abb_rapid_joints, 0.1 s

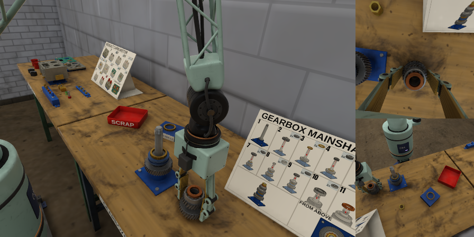R joints 37 40 128 1 12 -37, 510 -355 37, 0 0 -100, 0 -100 0, 85. Torso joints 153. Camera 168 -640 578, 58 65 -50, 76 -64 5
MoveAbsJ [36.5,40.4,127.8,0.5,11.6,-37.1], vmax, fine, tool0;
g_MoveTo 85.1;
Set_torso [153.4];

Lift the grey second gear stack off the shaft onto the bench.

MoveAbsJ [36.5,40.2,127.7,0.2,12.0,-36.8], vmax, fine, tool0;
g_MoveTo 75.6;
